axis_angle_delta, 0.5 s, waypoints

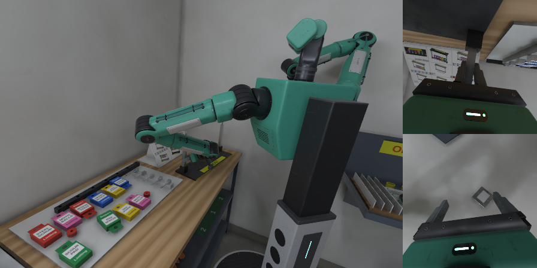R 362 -285 552, 25 -78 -58, 25 63 -74, 110. L 401 392 98, 63 54 -56, -65 76 0, 19. Base. Camera -608 605 608, 91 -27 -31, -25 -96 9

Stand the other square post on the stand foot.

right position: 0.0 0.0 0.0; rotation: 0.04 -1.00 0.00 0.1
left position: 0.0 0.0 -0.4; rotation: 0.05 -0.86 -0.50 0.2; gripper: 0.0
base: 0.0 0.0 0.0
